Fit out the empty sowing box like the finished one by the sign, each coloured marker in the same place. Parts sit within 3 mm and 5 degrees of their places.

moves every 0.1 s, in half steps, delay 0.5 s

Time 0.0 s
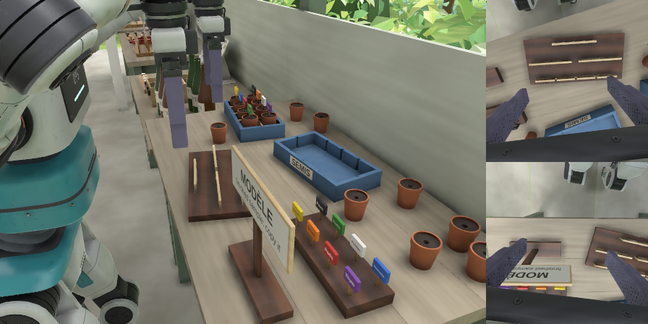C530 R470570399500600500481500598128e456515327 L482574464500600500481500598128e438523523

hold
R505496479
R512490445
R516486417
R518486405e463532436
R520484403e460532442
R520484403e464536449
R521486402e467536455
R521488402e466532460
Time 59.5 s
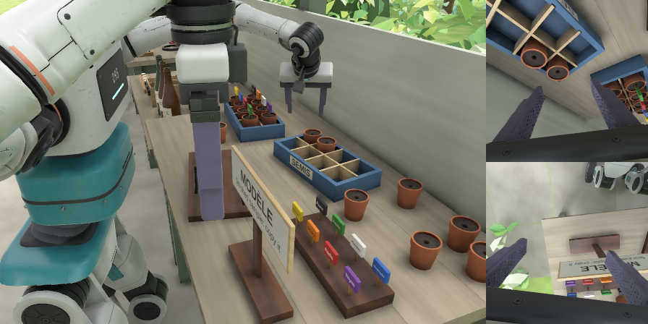C530 R489566347500600500493500600128e442532300 L539600499512584553401503517076e475531516

L411502557494486503500e439498572
L418502567494486503500
L426504576494486503500
L432510579494486503500
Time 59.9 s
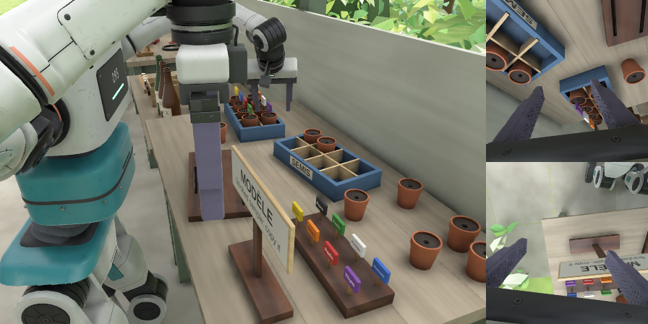C530 R489566347500600500493500600128e442532300 L515600503507586551400504507076e465529531

L436520581496486504500
L440534577496486504500
L449556563496486504500
L460574548496486501500
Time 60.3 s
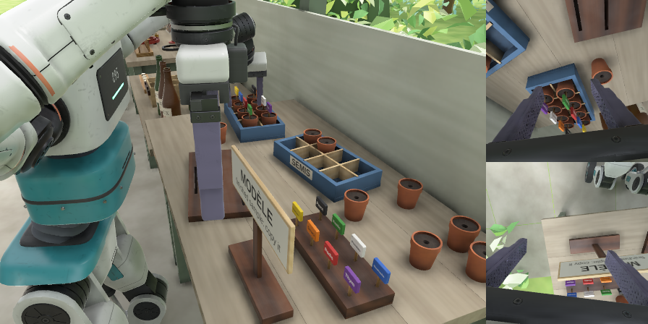C530 R489566347500600500493500600128e442532300 L496600517502588547400504497076e450530548

L478572529496490501500
L488560511497492503500e496516504
L497534503e504502499
hold
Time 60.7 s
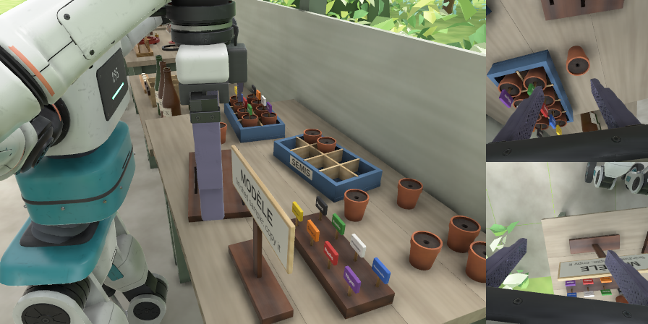C530 R489566347500600500493500600128e442532300 L482606534496590543401502486076e432541561

hold
hold
L500520497
L502538496
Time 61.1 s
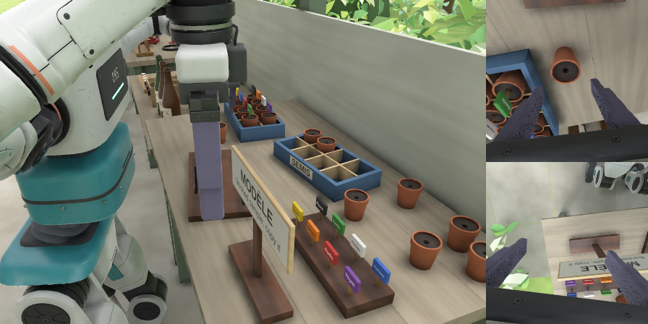C530 R489566347500600500493500600128e442532300 L477620539491591540402500479076e429546563

L501544499
L500540500500500500460
L500526500500500500460
L500512500499500499460
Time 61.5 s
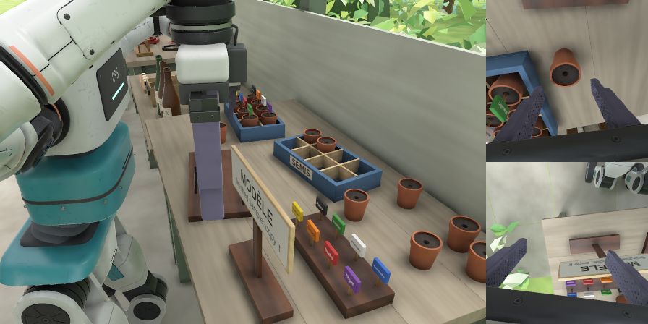C530 R489566347500600500493500600128e442532300 L478621539491591540402500479076e430546563

L500504500499500499460
L500500500500500500460
L500500500500500500490
L500500500500500500490
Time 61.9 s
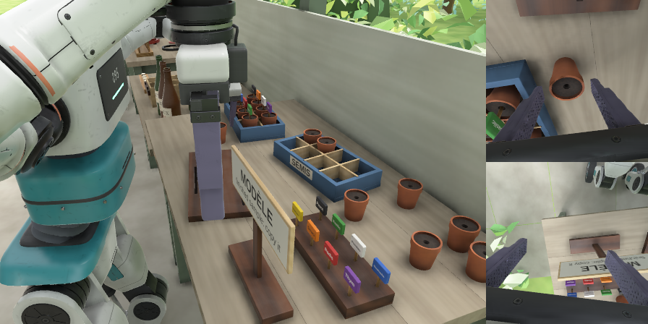C530 R490566347500600500493500600128e442532300 L478630539491591540402499479076e432548562

L500500500500500500490
hold
hold
hold
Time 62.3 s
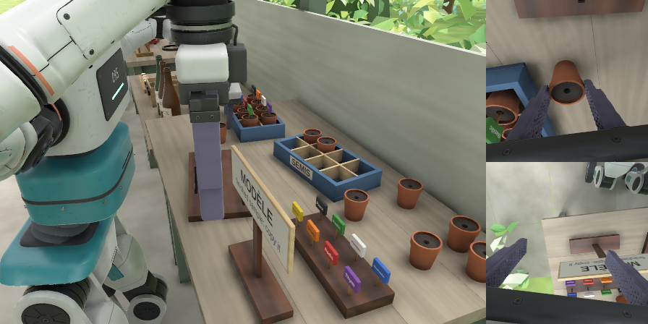C530 R489566347500600500493500600128e442532300 L478631539491591540402500479056e432548562

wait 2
L500488500
L500472497500502500500
L506444489500508500500
L515420475500514500500e509470492
L528426450500516500500e535456479
L538448429500518500500e562452462
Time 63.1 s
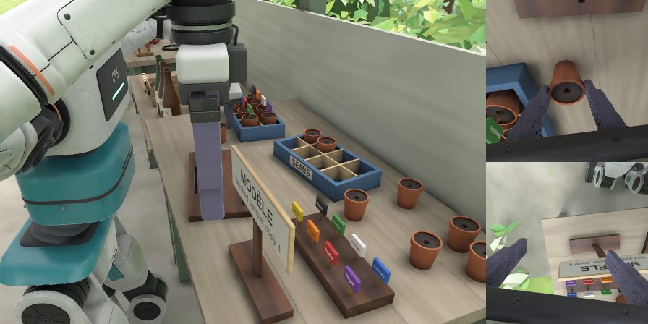C530 R490566347500600500493500600128e442532300 L478630539491591540402500479056e431548562

L546470417501518501500
L553486413500518500500
L563496418499518499500
L572500425499518499500
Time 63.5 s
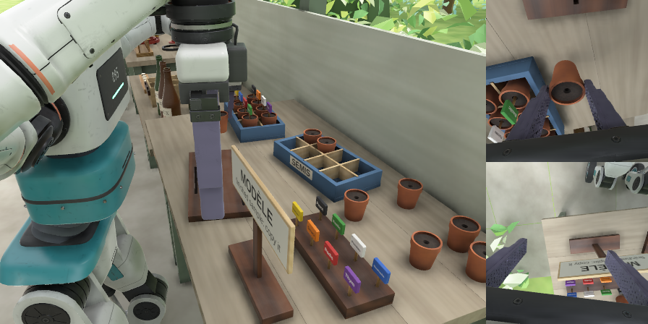C530 R489566347500600500493500600128e442532300 L481616533496592540401501488056e434542560

L586502443499518499500
L595500462499518499500
L601500483499518499500e540500455
L606500497500520497500
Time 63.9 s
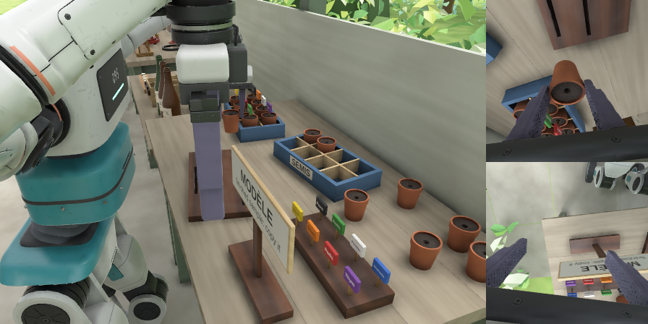C530 R489566347500600500493500600128e442532300 L493611514501591541400500502056e452534548

L607500507500520497500
L603504511500518497500
L583514511500514497500
L555520509501512499500
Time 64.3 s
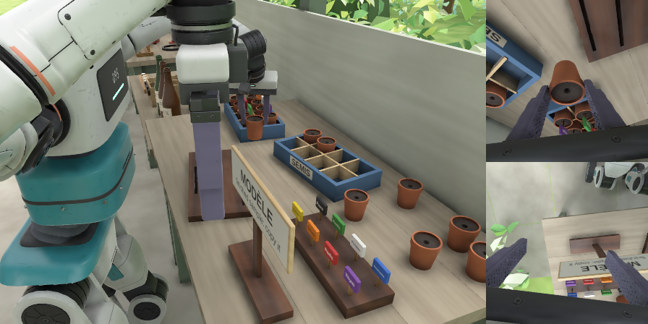C530 R490566347500600500493500600128e442532300 L513612505505591540401499515056e464534536

L528514507
L510504505
hold
hold
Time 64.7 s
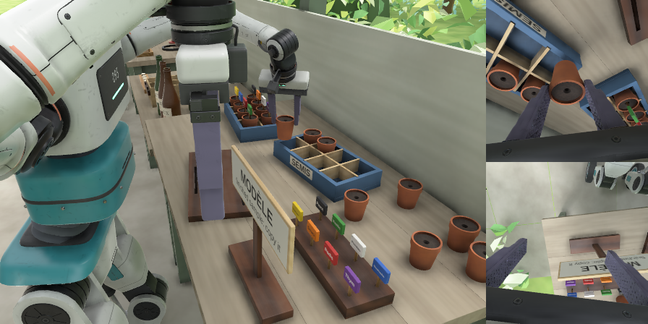C530 R490566347500600500493500600128e442532300 L535613506511592538404500528056e471537528

hold
hold
L500498503
hold
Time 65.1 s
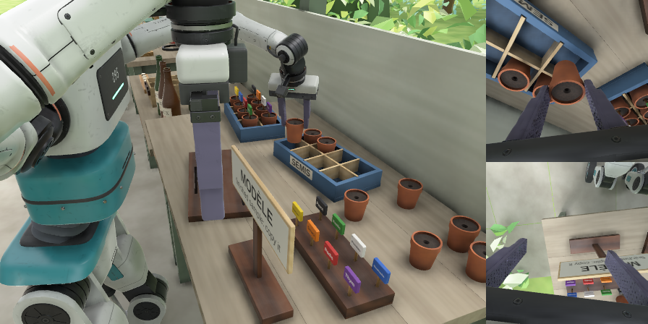C530 R489566347500600500493500600128e442532300 L538615506512591539405500531056e472539526

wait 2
L499516499
L499534499
L500546500
L500546500
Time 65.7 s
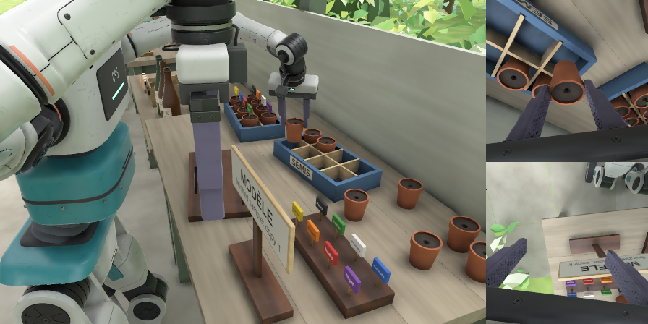C530 R490566347500600500493500600128e442532300 L538615507512591539405500531056e472539527

L499536499
L499526499
L500514500
L500506500
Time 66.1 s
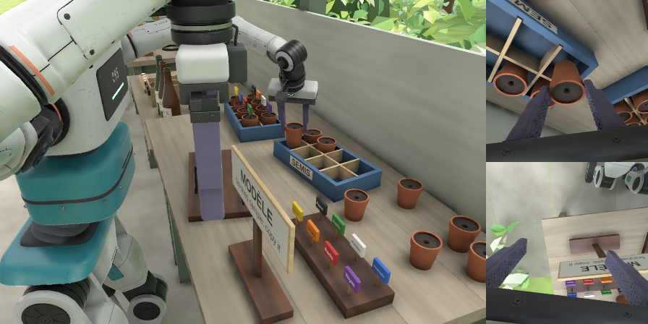C530 R490566347500600500493500600128e442532300 L538621507512591539405500531056e473542526

hold
hold
L500502500500500500510
L500502500500500500509
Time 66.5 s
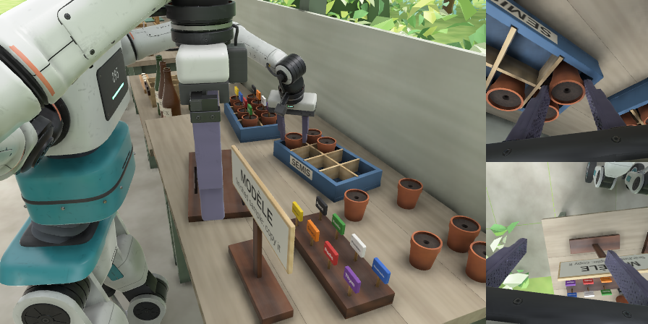C530 R490566347500600500493500600128e442532300 L538628507512591539405500531056e474545526

hold
hold
hold
hold
L500486500
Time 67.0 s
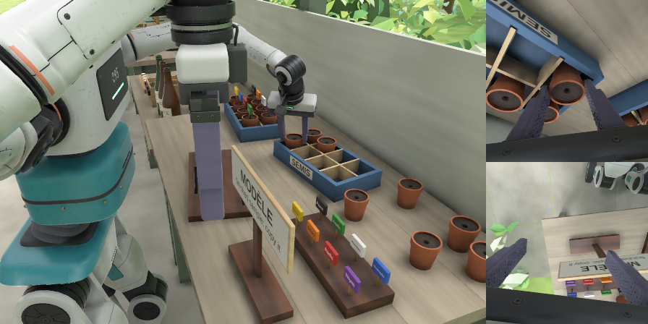C530 R489566347500600500493500600128e442532300 L538628507513591539405500531056e474545526

L500462500
L487440504497500500500
L464426508491500502500e467456535
L447422513488500505500
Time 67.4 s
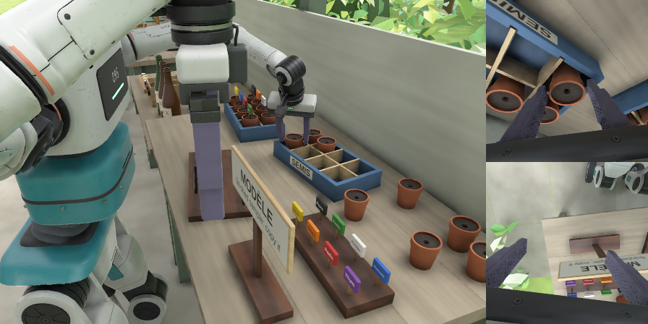C530 R489566347500600500493500600128e442532300 L538628507513591539405500531065e474545526

L434428517486500505500
L427432518486500505500
L423432519487500507500
L423434519486500508500
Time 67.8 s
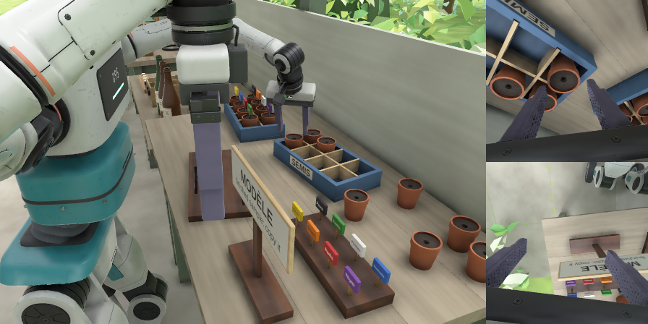C530 R490566347500600500493500600128e442532300 L535616508512592536405501531065e470539530

L426434520486498508500
L426432520487498507500
L423432519487500507500
L423432519487500507500e439494531
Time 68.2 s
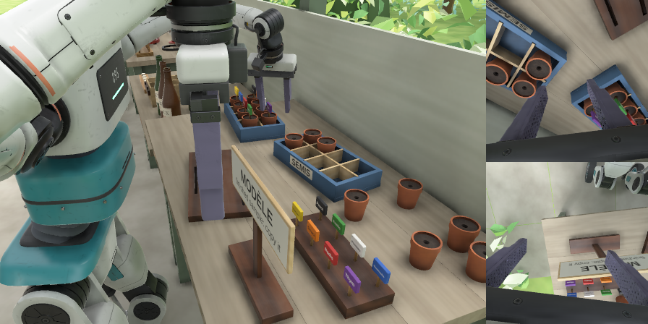C530 R489566347500600500493500600128e442532300 L519600511510596526405501531065e456533544

L424432518487500507500
L424432518486500508500
L424434521486500508500
L430448518488498508500
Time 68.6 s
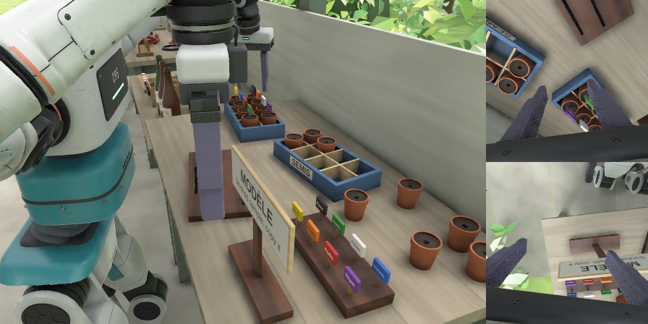C530 R489566347500600500493500600128e442532300 L502585516506599516405501531065e442532553

L444470513491498505500e458498511
L464486508493500504500e466496507
hold
hold
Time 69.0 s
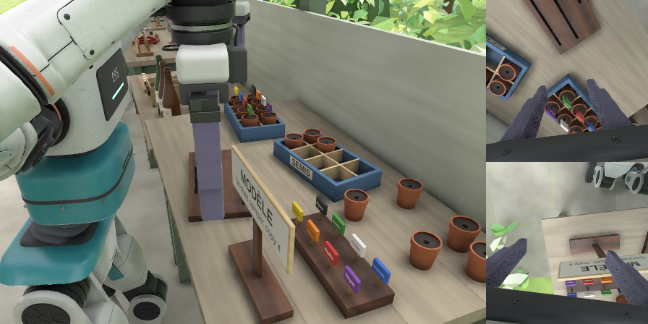C530 R490566347500600500493500600128e442532300 L486570520503600505405501531065e429532559

L500500500
hold
hold
B500500501
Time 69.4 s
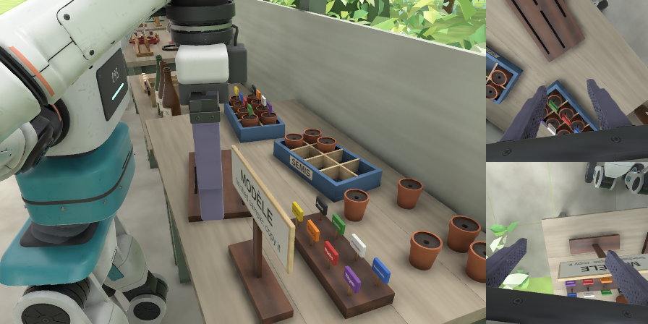C530 R489566347500600500493500600128e442532300 L477566522501600499405501531065e423533561

B500500508
B500500520
B500500535
R500500503 L499502501 B500500547
B500500557
